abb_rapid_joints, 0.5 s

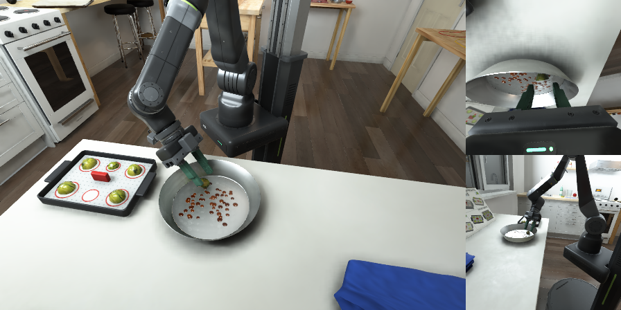R joints -32 33 96 47 59 64, 362 299 844, -32 54 -78, -87 -50 0, 38. Torso joints 357. Camera 531 680 1280, -42 -62 -66, -84 54 3
MoveAbsJ [-31.7,33.4,96.3,46.9,59.4,63.5], vmax, fine, tool0;
g_MoveTo 38.1;
Set_torso [356.7];

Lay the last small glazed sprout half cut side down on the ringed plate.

MoveAbsJ [-31.5,36.1,96.7,48.2,57.3,60.7], vmax, fine, tool0;
